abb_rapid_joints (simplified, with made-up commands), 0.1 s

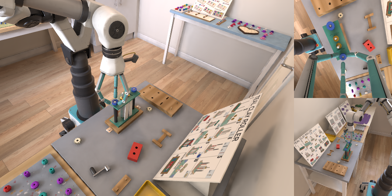R joints 134 41 -125 129 110 -68 125, 470 -142 163, -1 0 -100, 64 -77 0, 31, tips 0 -22 199, 19 11 200, -19 11 199. Torso joints 307. Base. Camera 835 -450 637, -41 60 -69, 76 64 10
MoveAbsJ [134.1,41.0,-124.6,129.1,110.4,-68.4,125.5], v10, fine, tool0;
g_MoveTo 30.9;
Set_thumb [0.0,-22.1,199.4];
Set_index [19.0,11.0,199.7];
Set_middle [-18.6,10.9,199.4];
Set_torso [306.6];
Set_base [0.0,0.0,0.0];

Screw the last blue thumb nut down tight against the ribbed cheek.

MoveAbsJ [131.1,42.3,-121.4,129.0,108.8,-70.8,97.4], v150, fine, tool0;
g_MoveTo 31.2;
Set_thumb [0.0,-22.3,199.4];
Set_index [18.4,11.3,199.6];
Set_middle [-18.7,10.9,199.3];
Set_base [0.0,0.1,0.0];
